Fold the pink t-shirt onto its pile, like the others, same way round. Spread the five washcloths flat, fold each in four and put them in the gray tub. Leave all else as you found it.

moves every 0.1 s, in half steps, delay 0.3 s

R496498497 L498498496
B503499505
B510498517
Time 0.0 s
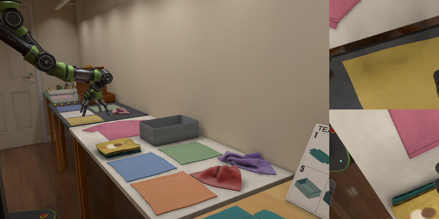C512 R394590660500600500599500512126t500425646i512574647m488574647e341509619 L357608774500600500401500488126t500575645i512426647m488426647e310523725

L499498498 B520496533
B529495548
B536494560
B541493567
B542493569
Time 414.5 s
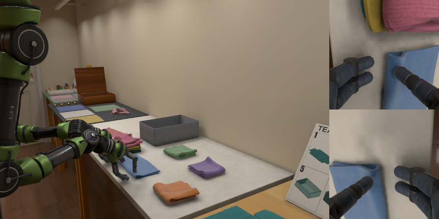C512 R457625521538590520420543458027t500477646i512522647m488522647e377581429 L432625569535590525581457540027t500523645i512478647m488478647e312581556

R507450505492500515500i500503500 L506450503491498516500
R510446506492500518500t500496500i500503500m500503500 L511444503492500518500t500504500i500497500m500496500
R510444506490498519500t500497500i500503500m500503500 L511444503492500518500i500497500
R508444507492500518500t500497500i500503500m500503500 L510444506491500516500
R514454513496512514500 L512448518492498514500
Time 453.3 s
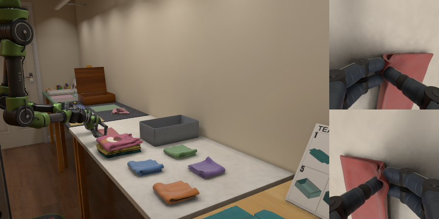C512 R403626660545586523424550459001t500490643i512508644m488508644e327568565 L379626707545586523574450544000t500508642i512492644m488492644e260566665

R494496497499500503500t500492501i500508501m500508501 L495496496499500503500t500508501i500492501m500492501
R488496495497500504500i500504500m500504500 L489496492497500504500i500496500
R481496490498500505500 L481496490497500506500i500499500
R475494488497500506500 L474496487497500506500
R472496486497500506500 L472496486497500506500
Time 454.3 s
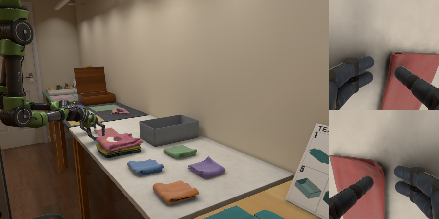C512 R397625657539590520421544457027t500477645i512521647m488522647e326568561 L373625704539590520577456546027t500523645i512479646m488478647e255565664

R496460497493500513500t500496500i500504500m500504500 L497462499493500513500t500504500i500496500m500496500
R505448502491500516500 L508448502492500515500t500503500
R509446504492500518500t500496500i500504500m500504500 L509444504492500518500t500504500i500496500m500496500
R508444507492500518500i500503500m500503500 L509444504492500518500m500497500
R511444503491500516500 L511446503491498516500t500503500m500497500
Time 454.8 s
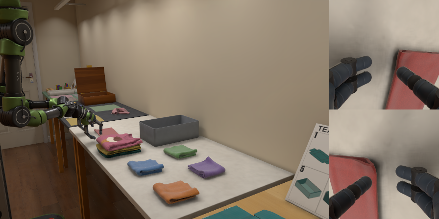C512 R394620655532593516418536456034t500474645i512525647m488525647e326568561 L370620702532593516580464548034t500526645i512475646m488475647e255565664

R520444491492500514500 L517456502491488512500
R533444477495502512500 L527464504490476507500i500498500m500498500
R542444468496502509500 L533474502491468505500i500499500
R544444464497504506500 L536478503492464502500t500501500i500498500
R544446464497502506500 L537480500492462502500i500499500m500499500
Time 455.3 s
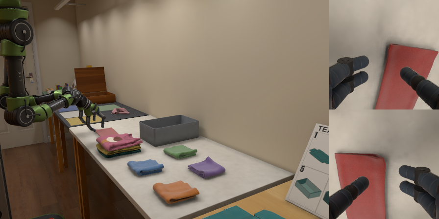C512 R398608655521597510414523454039t500471645i512528647m488528647e328568567 L373610703521597511580476554041t500530645i512472646m488471647e264567666

R544446464497504506500 L535478501491462500500t500502500i500498500m500499500
R544446464497502506500 L535478501491462500500t500501500i500499500
R543446463497504506500 L536478503492462502500t500502500i500498500m500498500
R543446463497502506500 L536478503492462502500t500501500i500499500
R544444464497504506500 L536478503492464502500t500501500i500499500m500498500
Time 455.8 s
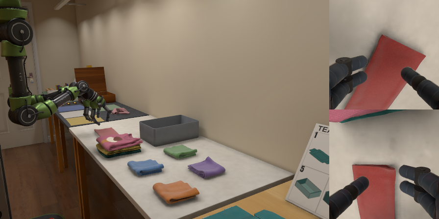C512 R408597647515598508412517456039t500471645i512528647m488528647e330569571 L381605704517598509563482576044t500531645i512470647m488470647e277569670

R544444464497502506500 L536478503492464502500t500501500i500499500
R541448466497502506500 L533480502492466502500
R528464476 L523484501494474501500
R513480486499502503500
hold
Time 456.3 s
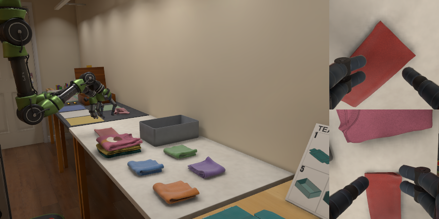C512 R417585640511599506411512457039t500471645i512528647m488528647e337568577 L389601705513599507540488591047t500533645i512468646m488468647e291568672

hold
hold
hold
R500500500 L507512492498488501500
L514522483496476502500
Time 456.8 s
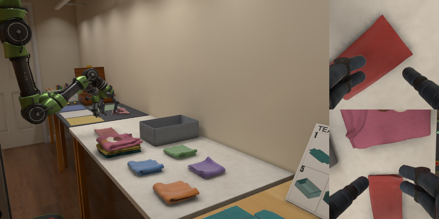C512 R419583638509599505410511458039t500471645i512528647m488528647e339568579 L390600705513599507534489593047t500533645i512468646m488468647e294567672

L521530475496466505500
L521530472496464505500
L521532472496462505500
L520532473496462505500
L520532473494462506500
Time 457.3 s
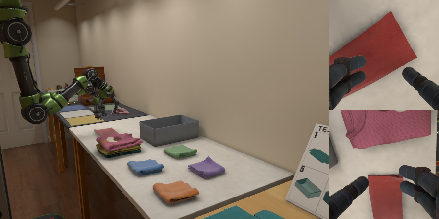C512 R419583638509599505410511458039t500471645i512528647m488528647e339568579 L393605702509599506519492598047t500533645i512468646m488468647e300566672

L520532473494464506500
L521530475493464504500
L522530474495462503500
L522532474495462503500
L520532473496462505500
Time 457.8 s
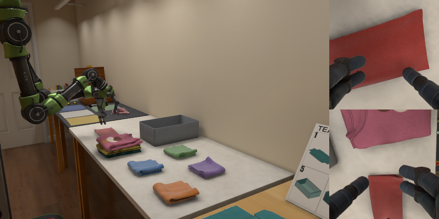C512 R419583638509599505410511458039t500471645i512528647m488528647e339568579 L398612696504600504491496600047t500533645i512468646m488468647e311563672

L521532475496464505500
L519532476496466505500
L514532483495476503500
L506532490
L498534496
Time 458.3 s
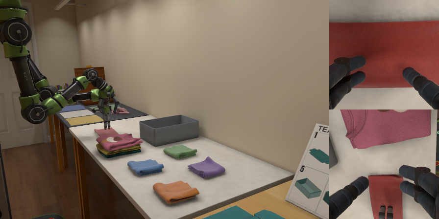C512 R419583638509599505410511458039t500471645i512528647m488528647e339568579 L403620691501600501464499593047t500533645i512468646m488468647e323558671

L497532499500498500500
L497528499
L498520501
L498516501
L498512501
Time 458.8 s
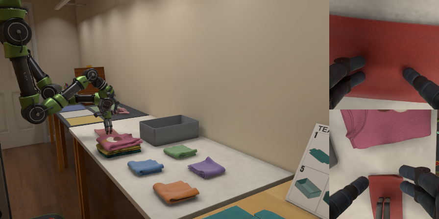C512 R419583638509599505410511458039t500471645i512528647m488528647e339568579 L404627689500600500458500591047t500533645i512468646m488468647e326556671

L497510499
hold
hold
hold
Lt500492498i500506499m500506499
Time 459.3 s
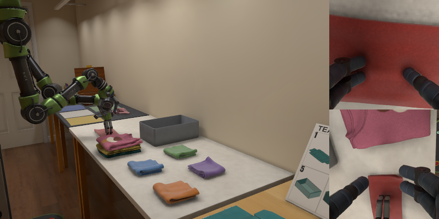C512 R419583638509599505410511458039t500471645i512528647m488528647e339568579 L404628689500600500458500591047t500533645i512469646m488469646e327556671

Lt500483496i500512498m500513498
Lt500477493i500517496m500518496
Lt500480494i500516496m500517496
Lt500490497i500510498m500510498
Lt500499502i500504501m500503501
Lt500502503i500501502
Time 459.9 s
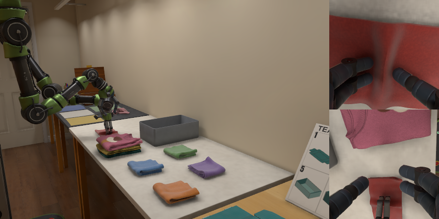C512 R420583638509599505410511458039t500471645i512528647m488528647e339568579 L404629689500600500458500591012t500513640i512483643m488484643e327556671

Lt500505503i500498502m500498502
Lt500510504i500493503m500492503
Lt500513504i500490503m500489503
Lt500512503i500489503m500488503
Lt500510502i500489502m500489502
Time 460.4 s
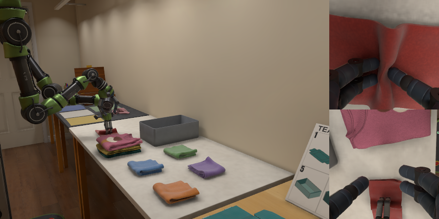C512 R419583638509599505410511458039t500471645i512528647m488528647e339568579 L404629689500600500458500591013t500515643i512485644m488485644e327556671

Lt500509502i500490502m500490502
Li500491502m500491502
Lt500503500i500496501m500495501
Lt500492498i500506499m500505499
Lt500481493i500514496m500514496
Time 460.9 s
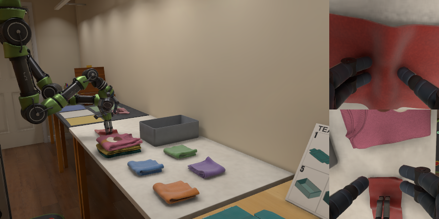C512 R419583638509599505410511458039t500471645i512528647m488528647e339568579 L404628689500600500458500591035t500527646i512475646m488475646e327556671

Lt500471488i500522493m500522493
Lt500473487i500522492m500522492
Lt500484493i500515495m500515495
Lt500490497i500510498m500510498
Lt500491498i500509499m500508499
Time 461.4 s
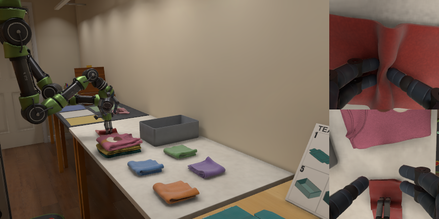C512 R420583638509599505410511458039t500471645i512528647m488528647e339568579 L404629689500600500458500591005t500510639i512487642m488487642e327556671

Lt500488496i500511497m500511497
Lt500484493i500514495m500514495
Lt500481491i500516494m500516494
Lt500480490i500518493m500517493
Lt500479488i500519492m500518492
Lt500478487i500520491m500519491
Lm500520491
hold
hold
L496504502
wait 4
L496488502503502496500
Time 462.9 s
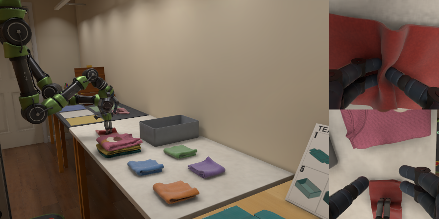C512 R419583638509599505410511458039t500471645i512528647m488528647e339568579 L404629689500600500458500591004t500510641i512489644m488489644e327556671

L496472502504502491500
L496458502507504487500t500477487
L496452502508504486500
L496450502508504486500
L498450501507502487500
L498450501507502487500
L499452503508504489500
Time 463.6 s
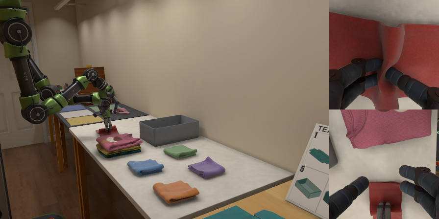C512 R419583638509599505410511458039t500471645i512528647m488528647e339568579 L404622690507600504460499592003t500510641i512489644m488489644e320559670

L505456509509510491500
L513458516508516493500
L521460523509520495500
L522462524507522496500
L525460525509522495500
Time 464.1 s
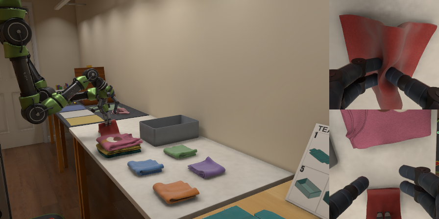C512 R419583638509599505410511458039t500471645i512528647m488528647e339568579 L405612691516598508464498593003t500510641i512489644m488489644e316561670

L522460524509522495500
L522460524509524495500
L522462524509524495500i500520491
L522462524509524495500
L524462523510522497500
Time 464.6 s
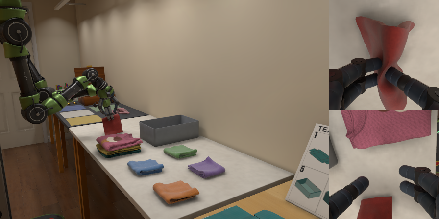C512 R420583638509599505410511458039t500471645i512528647m488528647e339568579 L410604696520597511479493598003t500509641i512489644m488489644e317561671

L528472526512524500500m500520491
L534484529516524505500
L537492530518526508500
L540494531521526509500
L540496531519526510500
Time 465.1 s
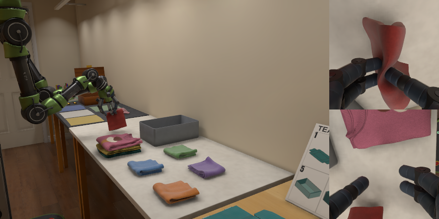C512 R419583638509599505410511458039t500471645i512528647m488528647e339568579 L416597702524596514497486599003t500509641i512489645m488489644e319560672

L540496531520526507500i500521490
L538494532520526507500
L538494532520526507500
L538494532519526510500
L538496532519526510500
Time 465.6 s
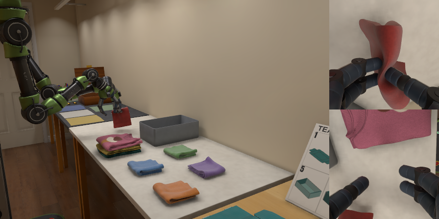C512 R420583638509599505410511458039t500471645i512528647m488528647e339568579 L425596709520595523517473595002t500509641i512489645m488490644e325557673

L540494531521526509500
L537498530522524506500t500477487
L529506528527518499500
L517520523531510490500
L511528519534504484500
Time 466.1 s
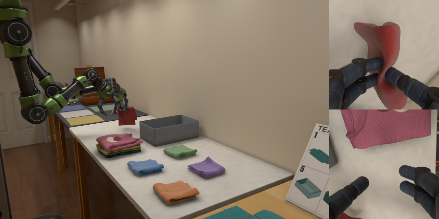C512 R420583638509599505410511458039t500471645i512528647m488528647e339568579 L434595716518592533537462585002t500509641i512489645m488490644e331553675

L508532514535502481500m500520490
L499534498528502485500
L488538482519500489500
L481538469514500492500
L478538464512500493500
